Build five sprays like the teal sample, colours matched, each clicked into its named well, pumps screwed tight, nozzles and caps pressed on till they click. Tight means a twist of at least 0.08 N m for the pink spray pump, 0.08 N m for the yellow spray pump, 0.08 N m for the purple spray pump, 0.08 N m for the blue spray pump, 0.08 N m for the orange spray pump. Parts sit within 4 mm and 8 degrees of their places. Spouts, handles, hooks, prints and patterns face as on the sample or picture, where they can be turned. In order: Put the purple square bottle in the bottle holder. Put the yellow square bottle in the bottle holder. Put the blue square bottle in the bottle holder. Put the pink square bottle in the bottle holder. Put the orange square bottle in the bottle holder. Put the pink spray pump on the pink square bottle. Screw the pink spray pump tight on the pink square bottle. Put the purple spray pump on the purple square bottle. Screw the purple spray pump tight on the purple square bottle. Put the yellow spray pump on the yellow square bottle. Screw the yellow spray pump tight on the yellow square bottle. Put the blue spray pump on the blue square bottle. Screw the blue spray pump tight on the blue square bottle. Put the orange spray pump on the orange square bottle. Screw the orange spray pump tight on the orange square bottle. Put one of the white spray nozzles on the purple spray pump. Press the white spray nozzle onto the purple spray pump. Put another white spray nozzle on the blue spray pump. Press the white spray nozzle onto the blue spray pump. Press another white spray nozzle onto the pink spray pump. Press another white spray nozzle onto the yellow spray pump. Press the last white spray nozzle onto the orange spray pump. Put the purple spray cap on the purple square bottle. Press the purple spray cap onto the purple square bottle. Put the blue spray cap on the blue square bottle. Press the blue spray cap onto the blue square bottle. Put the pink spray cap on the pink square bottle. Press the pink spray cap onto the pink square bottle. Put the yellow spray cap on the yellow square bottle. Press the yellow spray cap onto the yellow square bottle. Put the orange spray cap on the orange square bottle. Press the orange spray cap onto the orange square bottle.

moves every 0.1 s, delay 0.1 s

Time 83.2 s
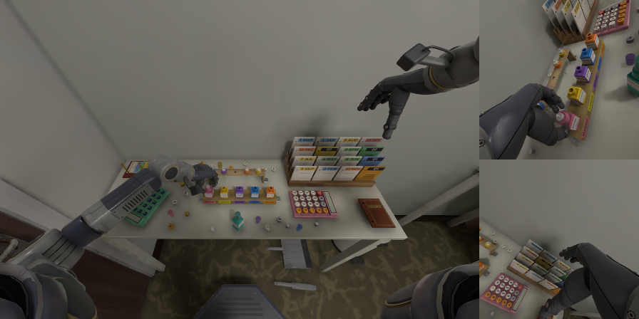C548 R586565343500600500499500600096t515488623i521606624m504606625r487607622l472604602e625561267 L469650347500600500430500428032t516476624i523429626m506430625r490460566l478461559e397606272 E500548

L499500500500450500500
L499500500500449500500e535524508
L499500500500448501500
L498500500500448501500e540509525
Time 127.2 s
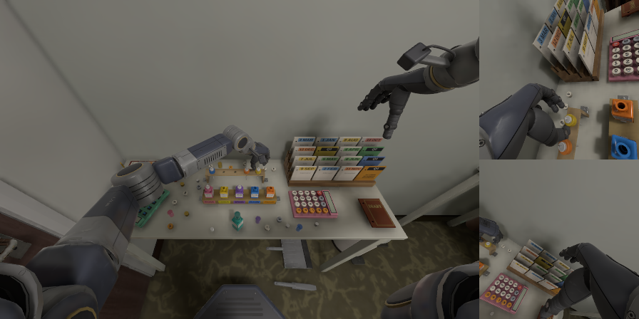C548 R586565343500600500499500600096t515488623i521606624m504606625r487607622l472604602e624560267 L521645372499600500423499436035t515478625i524428626m506429625r490459566l478460559e438591309 E500548

hold
L499509498t500496500i500504500m500502501
L499518498500499499500t500494500i500506500m500504501
L499518498m500504500
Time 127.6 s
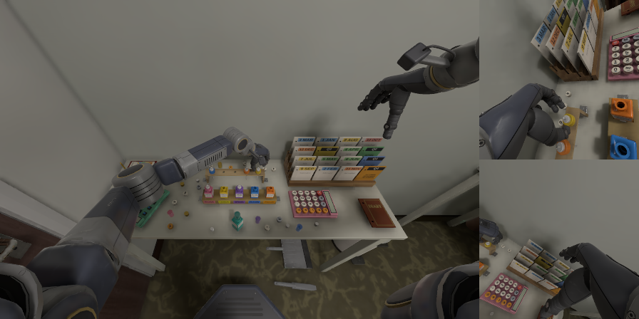C548 R586565343500600500499500600096t515488623i521606624m504606625r487607622l472604602e624560267 L521648372500600500423499436032t515477625i524430626m506429625r490459566l478460559e438592309 E500548

L499512499t500495500i500506500m500506500
L499505499t500495500i500506500m500506500
Lt500495500i500506500m500505500
Lt500499499i500501499m500501499
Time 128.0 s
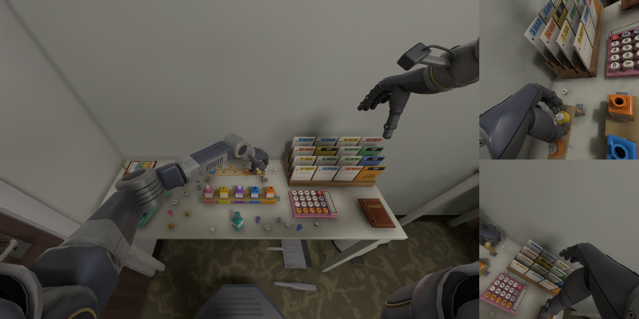C548 R586565343500600500499500600096t515488623i521606624m504606625r487607622l472604602e624560267 L521653372500600500424500435022t515472625i524436626m506435626r490459566l478460559e439594308 E500548

Lt501493498i499503499m500502498r500500499
L499493499t501488496i499504498m500504497r500500497l501500498
L499484499t501486496i499506498m500506498
L499473499r500500497l501500497e497487506
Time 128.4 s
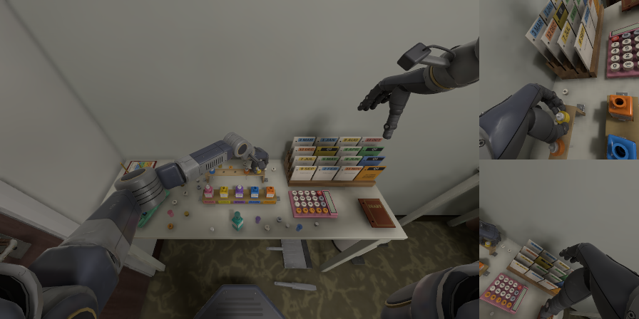C548 R586565343500600500499500600096t515488623i521606624m504606625r487607622l472604602e624560267 L521652372500600500424500435020t515471624i524437626m506436625r490459565l479460559e439594308 E500548

L499465498i499507498r500500497e495483507
L499465498l500500498
L497469497r500500497l500500498
L485475489500497500500
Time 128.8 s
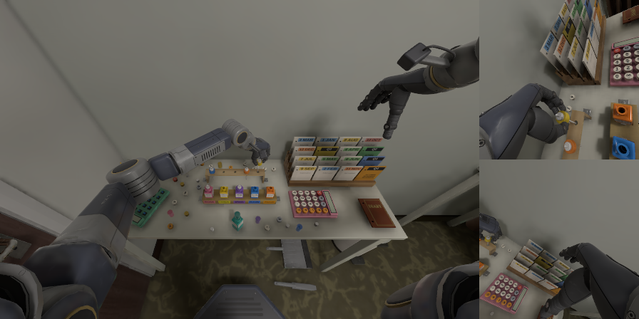C548 R586565343500600500499500600096t515488623i521606624m504606625r487607622l472604602e624560267 L521637372500600500424500435019t515470624i524437625m506436625r490459561l479460555e436588310 E500548

L471481480500494500500r500500497l500499498
L462489475500492500500e460503487
L459494473500492500500r500499497l500499498e460504483
L459497472499492500500e463507480
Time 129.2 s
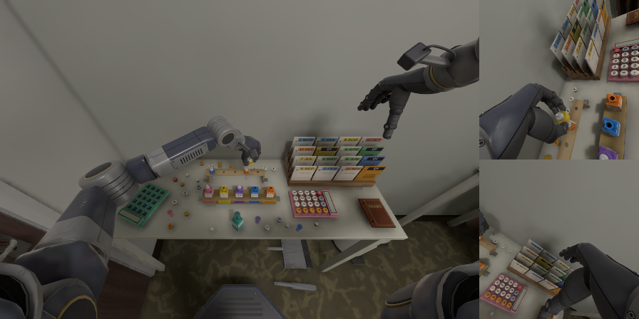C548 R586565343500600500499500600096t515488623i521606624m504606625r487607622l472604602e624560267 L509630363500600501430501428019t515470624i524437625m506436625r490459558l479459553e424587307 E500548

L461499473499493500500e465509477
L461500473500493501500t502488497r499499499l500499499e466509474
L462500474500493501500e470508473
L470502479499494500500e478508477
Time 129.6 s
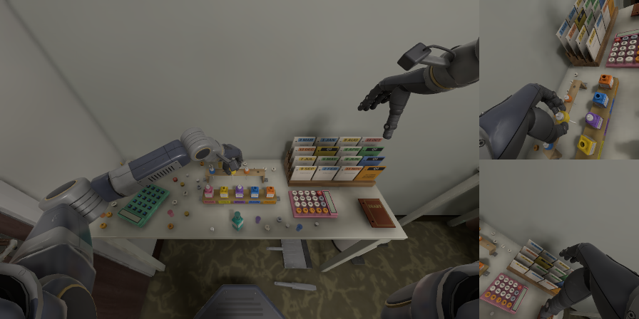C548 R586565343500600500499500600096t515488623i521606624m504606625r487607622l472604602e624561267 L492629352500600501439501421019t515470624i524437625m506436625r490458557l478459552e408591297 E500548

L480504486499496500500e486506484
L490503493
hold
hold
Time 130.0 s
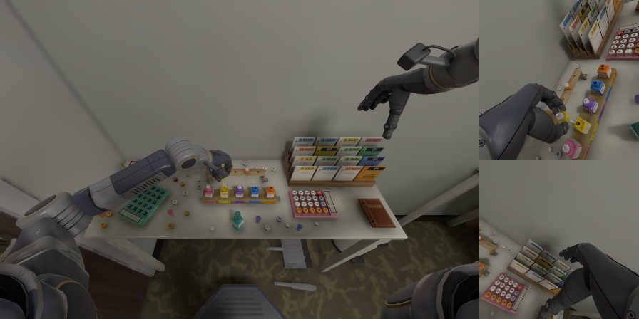C548 R586565343500600500499500600096t515488623i521606624m504606625r487607622l472604602e625561267 L484631347500600500443501418019t515470624i524437625m506436625r490458556l478458551e401594289 E500548

L500499499
hold
hold
L499502498500500499500
L499505498500500497500
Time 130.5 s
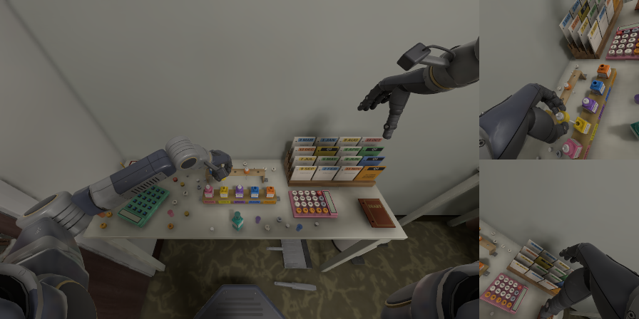C548 R586565343500600500499500600096t515488623i521606624m504606625r487607622l472604602e624560267 L484630347500600500443500418019t515470624i524437625m506436625r490458556l478458551e401594289 E500548

L499514498
L499522498
L499526499
L499527499
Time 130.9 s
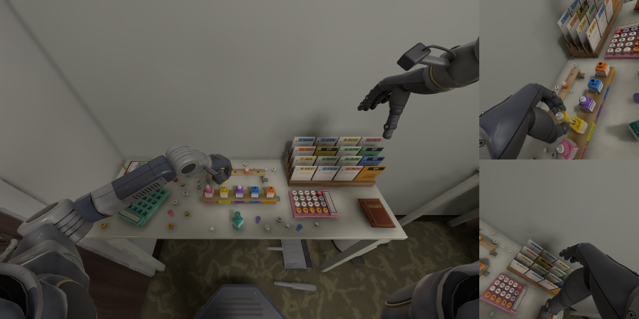C548 R586565343500600500499500600096t515488623i521606624m504606625r487607622l472604602e625560267 L484636346503600500443502418019t515470624i524437625m506436625r490458556l478458551e401598286 E500548

L499521499e502507495
L500513499
L499506499
hold
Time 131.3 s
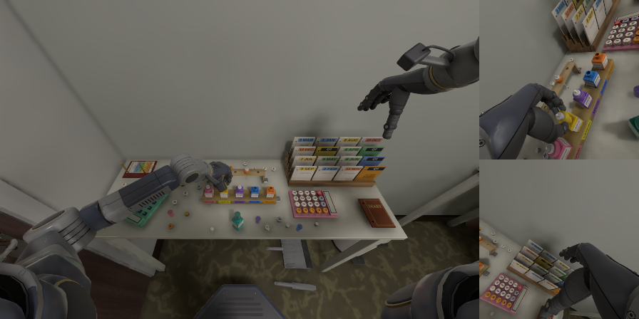C548 R586565343500600500499500600096t515488623i521606624m504606625r487607622l472604602e624561267 L484646346503600500443501418019t515470624i524437625m506436625r490458556l478458551e401602283 E500548

hold
L500500499
Lt501489497r500499499
Lt501491498i499505499m500504499
L500501499501500501500t501492498
L500503499t501493499m500503499
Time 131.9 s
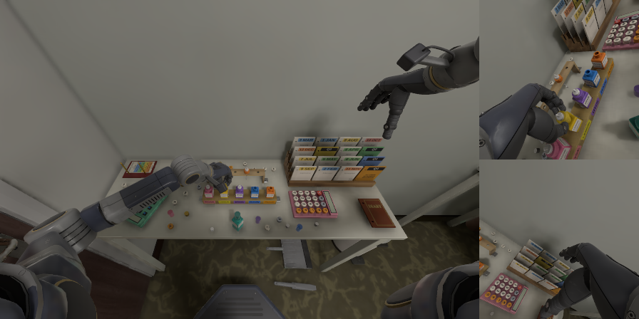C548 R586565343500600500499500600096t515488623i521606624m504606625r487607622l472604602e624561267 L484647347503600500443502418019t515470624i524437625m506436625r490458556l478458551e401602283 E500548

L500504499i499504499
L499504499t500494499r500500501
L499503499l501501501
L499502500500505501500m500502499
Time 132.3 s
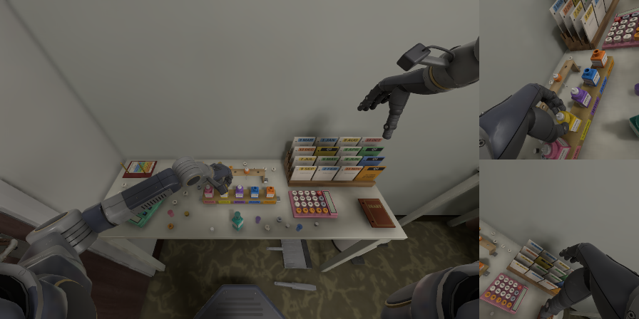C548 R586565343500600500499500600096t515488623i521606624m504606625r487607622l472604602e624561267 L484648347502600501443502418020t515471625i524437626m506436625r490457556l478458551e402603282 E500548

L499500499500513502500r500500501
L499500498499525502500i499503499l500500501
L499500499499534500500
L499500499500539499500r500500501
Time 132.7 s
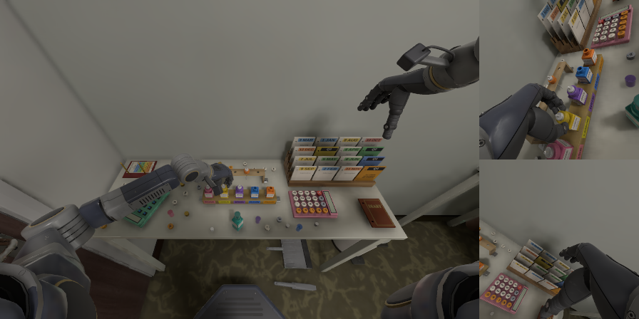C548 R586565343500600500499500600096t515488623i521606624m504606625r487607622l472604602e624561267 L484649347499600500427500432020t515471625i524437626m506435625r490458557l478459552e400599285 E500548

L499500499500540499500
L499500499500542500500t501495498
L499500499500545500500
L499500499501547500500
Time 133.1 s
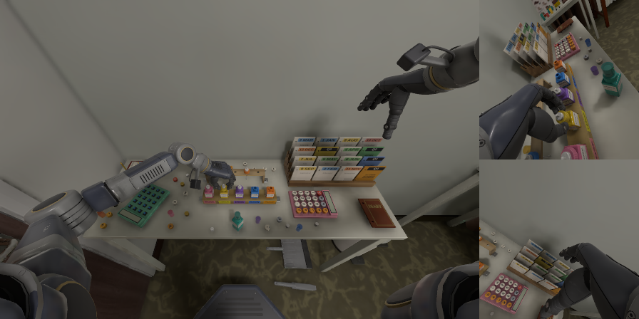C548 R586565343500600500499500600096t515488623i521606624m504606625r487607622l472604602e625561267 L484649347500600500401500485020t515471624i523436625m506436625r490458558l478459553e404594292 E500548

L499500499501548500500e535486531
L499500499500548500500
L499499500500547500500
L499499500500547500500e550483525
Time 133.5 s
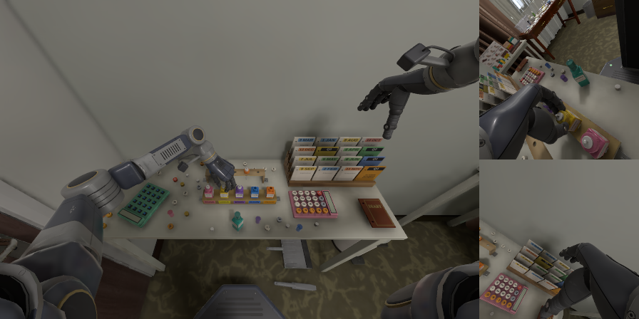C548 R586565343500600500499500600096t515488623i521606624m504606625r487607622l472604602e624561267 L484649347500600500416500554020t516471624i523437625m506436625r490458558l478459553e418589304 E500548

L499500499500547500500
L499500499501547500500
L499500499501547500500e549486511
L499499499500540501500
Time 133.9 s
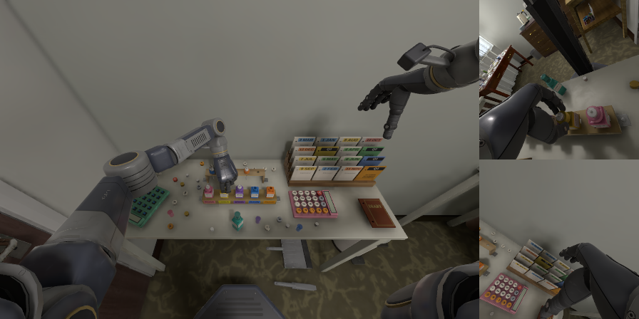C548 R586565343500600500499500600096t515488623i521606624m504606625r487607622l472604602e624560267 L484649347501600500471501596020t516471624i523437625m506436625r490458558l478459553e439583312 E500548

L499499500500522501500t498494499
hold
hold
hold
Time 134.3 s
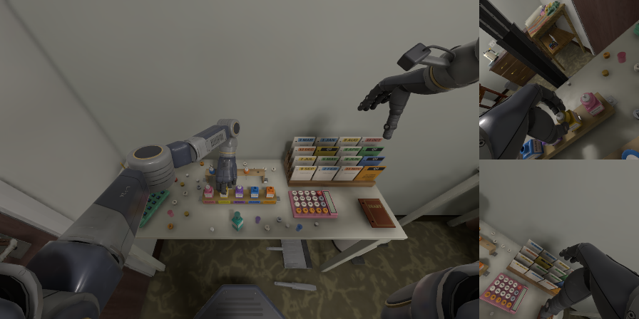C548 R586565343500600500499500600096t515488623i521606624m504606625r487607622l472604602e624561267 L484649347500600499508501600020t516471624i523436626m506436625r490458558l478459553e449580314 E500548

L498500499501500500500t499497500i500503500m500501500
Lt501500500i500501500
Lt501501500i500499500m500499500
L499500499t501503500i500497500m500498500
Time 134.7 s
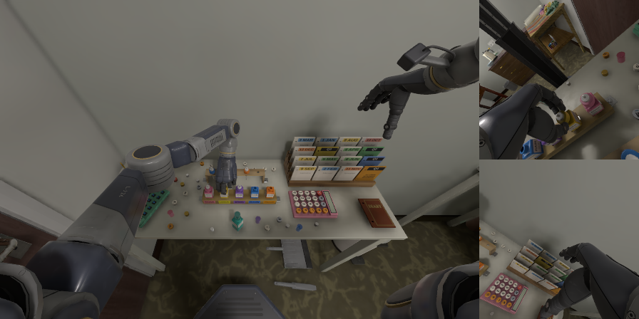C548 R586565343500600500499500600096t515488623i521606624m504606625r487607622l472604602e624561267 L484649347500600499508501600021t515471625i524436626m506435625r490458558l478459553e449580314 E500548

Lt500504500i500496500m500496500
Lt500504500i500496500m500496500
Li500496500
Lm500498500r500500502l500500502
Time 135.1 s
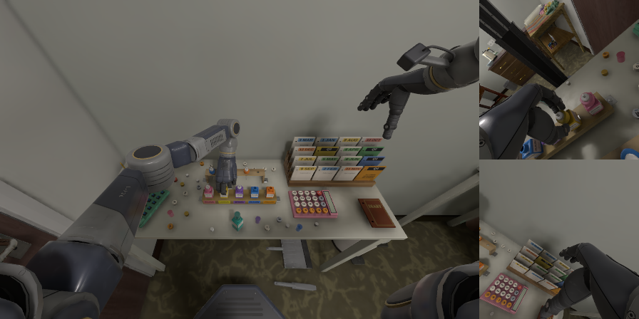C548 R586565343500600500499500600096t515488623i521606624m504606625r487607622l472604602e624561267 L484649347500600500508500600028t516475624i524432626m506432625r490458558l478459553e449580314 E500548

Lt499501500l500500503
Lr500503504l501502505
L499499498500492500500r500502504
L499499498500473500500r500501504l500500502
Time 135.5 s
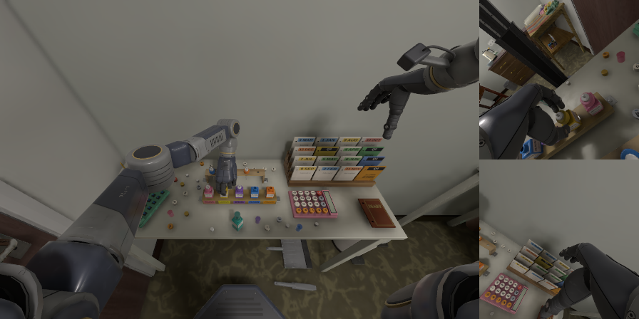C548 R586565343500600500499500600096t515488623i521606624m504606625r487607622l472604602e624561267 L484649347500600500508500600032t515476624i524429626m507430625r490458561l478459556e449580314 E500548

L498500498501456500500r500500502l500500502e459510494
L498500498501450499500r500500502
L498499498500450499500r500500502e449515484
L499499498500450499500
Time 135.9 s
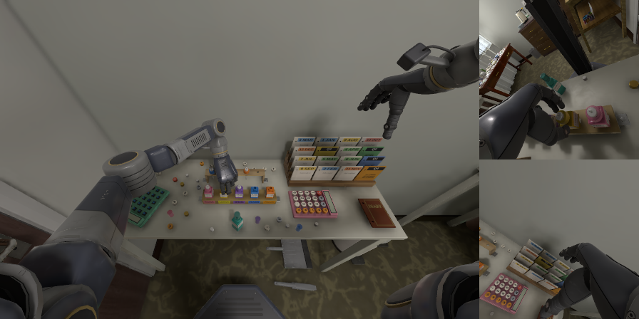C548 R586565343500600500499500600096t515488623i521606624m504606625r487607622l472604602e624560267 L484649347500600501454499589032t515477624i524429626m506430625r490460565l478460559e433584311 E500548

L500499499500449500500e452517472
L500499499500449500500
L499499499500450499500e461513469
L499499499500451499500
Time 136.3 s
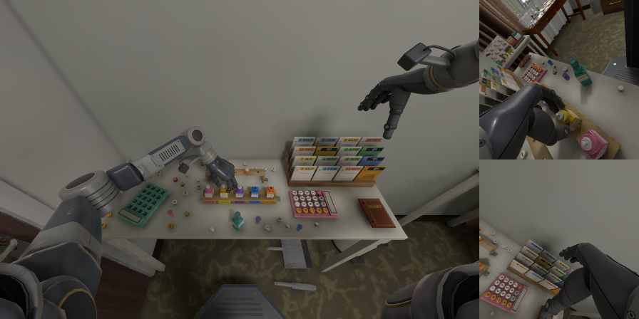C548 R586565343500600500499500600096t515488623i521606624m504606625r487607622l472604602e624561267 L484649347499600500405499532032t515477624i524429626m506430625r490460566l478461559e413592300 E500548

L500500498500452499500
L501500498500455499500e486515476
L501499498500458500500e499528476
L500499499500457500500
